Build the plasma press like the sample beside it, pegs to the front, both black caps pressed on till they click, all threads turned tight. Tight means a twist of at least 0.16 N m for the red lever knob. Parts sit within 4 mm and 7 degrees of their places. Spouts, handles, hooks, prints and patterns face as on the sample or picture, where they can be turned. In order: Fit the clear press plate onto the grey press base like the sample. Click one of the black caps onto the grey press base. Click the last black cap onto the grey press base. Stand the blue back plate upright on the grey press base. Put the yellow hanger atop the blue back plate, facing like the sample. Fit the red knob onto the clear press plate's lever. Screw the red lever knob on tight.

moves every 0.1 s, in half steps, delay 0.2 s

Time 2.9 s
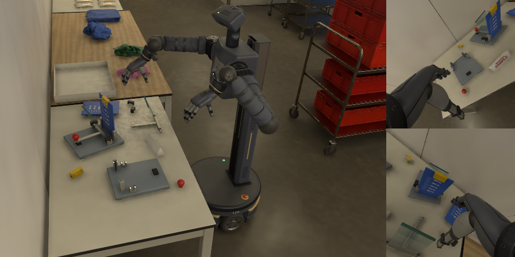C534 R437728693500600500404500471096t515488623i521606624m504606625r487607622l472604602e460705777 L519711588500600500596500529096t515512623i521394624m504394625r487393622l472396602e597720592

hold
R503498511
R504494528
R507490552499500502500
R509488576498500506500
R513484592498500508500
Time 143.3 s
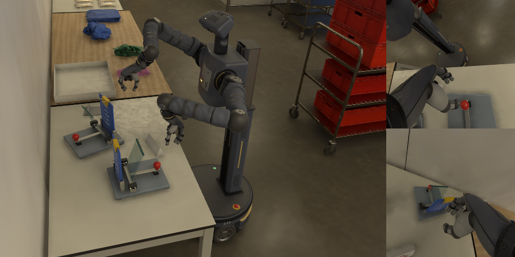C534 R435716653498600500401498511030t515524624i524569625m506569625r490540566l479539560e457665731 L490748590478594474439466429050t515486624i524421626m506420625r490460566l478461559e557701565

hold
hold
hold
hold
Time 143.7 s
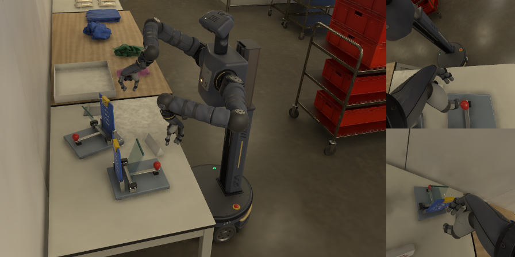C534 R435716653498600500401498511030t515524624i524569625m506569625r490540566l479539560e457665731 L490748590478594474439466429050t515486624i524421626m506420625r490460566l478461559e557701565

hold
hold
hold
hold
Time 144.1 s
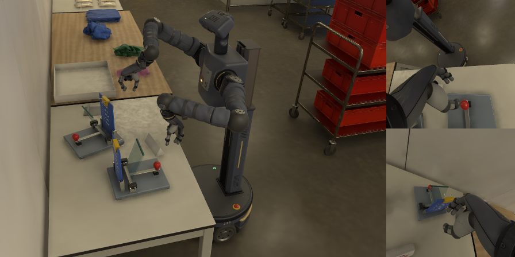C534 R435716653498600500401498511030t515524624i524569625m506569625r490540566l479539560e457665731 L490748590478594474439466429050t515486624i524421626m506420625r490460566l478461559e557701565

done
